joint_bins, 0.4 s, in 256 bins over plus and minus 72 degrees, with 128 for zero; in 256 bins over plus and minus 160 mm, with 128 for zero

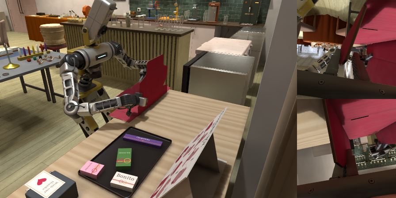R joints 39 35 -39 92 106 -65 117, 466 -48 850, 2 92 -40, -100 2 -1, 3. L joints -16 50 12 122 113 -79 103, 299 196 846, 4 -91 -42, 99 -1 12, 26. Torso joints 313. Base. Camera 1047 -1068 1445, -43 79 -45, 88 48 0

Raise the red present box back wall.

128 128 128 127 128 128 128 0 124 126 131 131 126 129 123 60 128 128 128 128
